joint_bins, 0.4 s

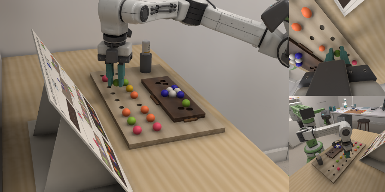R joints 29 105 -84 83 104 -98 -18, 929 66 64, 0 0 -100, 96 -29 0, 23. Torso joints 196. Camera 954 1120 532, -10 -89 -44, -99 10 1

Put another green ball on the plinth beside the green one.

136 137 140 182 145 133 177 54 128
